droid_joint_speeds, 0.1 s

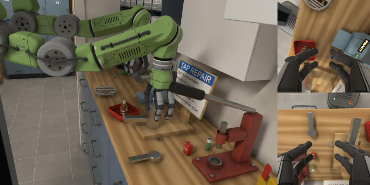R joints 2 5 59 47 122 145 18, 561 -217 151, 0 0 -100, -20 98 0, 54, tips 18 -35 146, 18 35 147, -18 35 147, -18 -35 147. L joints -9 -3 81 30 128 137 -10, 541 122 171, 0 0 -100, 84 54 0, 27, tips 18 21 147, 18 -21 147, -18 -22 147, -18 22 147. Torso joints 848. Base. Camera 379 -820 477, 17 90 -39, 98 -16 6

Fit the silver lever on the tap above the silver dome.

[0.26, 0.01, -0.54, 0.23, 0.43, -0.58, 0.16, 0.57, 0.000, 0.000, 0.000, 0.000, 0.000, 0.000, 0.000, 0.000, 0.000, 0.000, 0.000, 0.000, 0.00, 0.00, 0.00, 0.00, 0.00, 0.00, 0.00, 0.78, 0.000, 0.000, 0.000, 0.000, 0.000, 0.000, 0.000, 0.000, 0.000, 0.000, 0.000, 0.000, 0.000, 0.000, 0.000, 0.00]
